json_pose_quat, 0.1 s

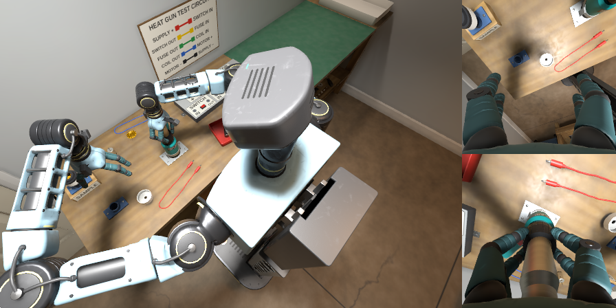R 519 46 156, 0 0 -100, -43 90 0, 30, tips 19 -22 130, 19 25 131, -19 26 131, -19 -24 131. L 443 295 272, 0 0 -100, -47 -88 0, 112, tips 18 66 131, 19 -66 131, -19 -67 131, -19 66 131. Base. Camera -34 214 887, 35 -35 -87, -72 -70 -1
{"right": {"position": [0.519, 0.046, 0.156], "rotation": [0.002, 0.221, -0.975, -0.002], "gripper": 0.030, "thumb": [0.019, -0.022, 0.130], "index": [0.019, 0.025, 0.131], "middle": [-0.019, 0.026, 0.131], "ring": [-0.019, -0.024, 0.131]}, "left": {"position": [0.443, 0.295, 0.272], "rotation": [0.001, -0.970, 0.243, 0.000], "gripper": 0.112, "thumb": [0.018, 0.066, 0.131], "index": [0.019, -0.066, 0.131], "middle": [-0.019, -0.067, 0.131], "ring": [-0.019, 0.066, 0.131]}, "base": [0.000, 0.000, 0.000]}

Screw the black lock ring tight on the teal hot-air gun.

{"right": {"position": [0.520, 0.046, 0.156], "rotation": [0.000, -0.106, -0.994, 0.002], "gripper": 0.015, "thumb": [0.018, 0.005, 0.117], "index": [0.019, -0.018, 0.106], "middle": [-0.019, -0.017, 0.107], "ring": [-0.019, 0.019, 0.106]}, "left": {"gripper": 0.111, "middle": [-0.019, -0.066, 0.131]}}
